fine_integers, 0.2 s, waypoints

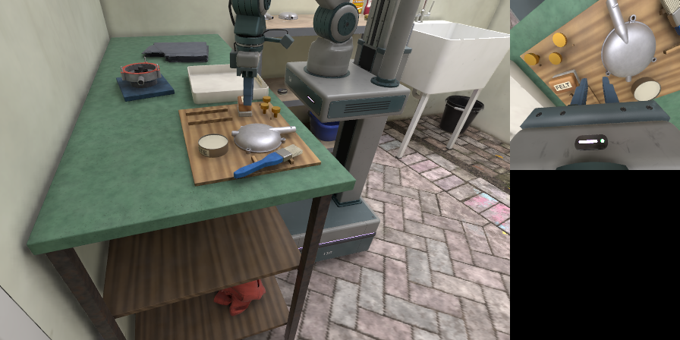R 410 244 909, 1 0 -100, 34 94 0, 28. Base. Camera 577 917 1195, -22 -77 -60, -97 25 3
40979,24418,90852,5357,30849,-45,2756,0,0,0

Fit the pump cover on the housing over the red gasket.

37032,29257,90075,1688,31328,60,2756,0,1,0
